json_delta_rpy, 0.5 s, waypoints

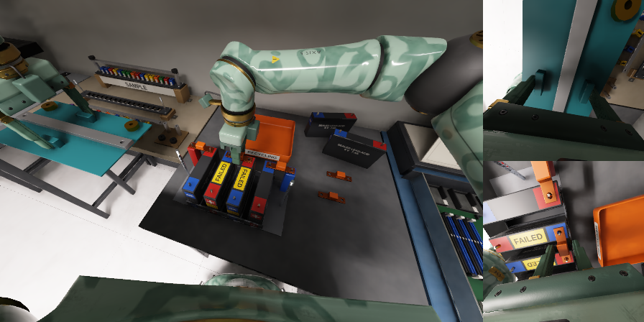R 444 31 115, 0 0 -100, 97 -24 0, 35. L 422 419 208, 0 0 -100, 97 -24 0, 99. Base. Head 4 53. Camera 166 6 453, 60 4 -80, 7 -100 0

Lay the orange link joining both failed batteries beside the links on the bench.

{"right": {"position": {"x": -0.2, "y": -0.2, "z": -0.7}, "rotation": {"roll": 0.0, "pitch": -0.1, "yaw": 0.0}, "grip": 0.00}, "left": {"position": {"x": -0.3, "y": -0.4, "z": 1.9}, "rotation": {"roll": 0.0, "pitch": -0.1, "yaw": 0.0}, "grip": 0.81}, "base": {"forward": -0.1, "left": 0.1, "turn_left": 0.0}}
